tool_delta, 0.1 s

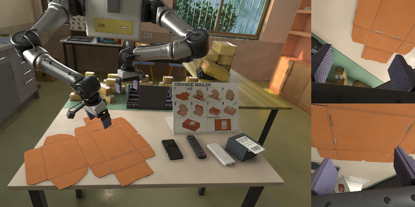R -206 470 715, 18 97 17, -78 3 63, 94. L -111 394 918, 0 100 0, -76 0 -65, 94. Base. Camera 1436, 4 45 89, 100 -9 0

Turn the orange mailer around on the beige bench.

R513484489496510477500 L500500500 B500500500
